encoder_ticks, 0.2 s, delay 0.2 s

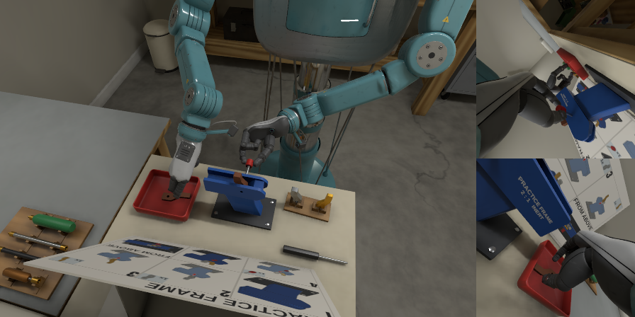R joints 21 26 -36 83 -5 -59 38, 513 -279 48, 6 -25 -97, 100 -5 8, 20, tips 15 23 124, 15 72 125, 7 44 74. L joints 32 2 -92 63 -87 -43 39, 443 -120 112, 100 -5 0, 5 100 0, 4, tips 15 -34 124, 16 -60 125, 7 -44 65. Torso joints 481. Base. Camera 841 -32 636, -59 -18 -78, -24 97 -3
2287,2338,1642,2994,1992,1372,2484,20,15,23,124,15,72,125,7,44,74,2407,2074,1004,2769,1055,1553,2496,4,15,-34,124,16,-60,125,7,-44,65,481,0,0,2048

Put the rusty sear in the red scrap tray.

2323,2379,1673,3177,2095,1201,2448,17,15,25,124,15,68,125,7,43,74,2406,2074,1004,2767,1054,1553,2498,0,16,-40,122,17,-54,124,7,-44,64,482,0,0,2048
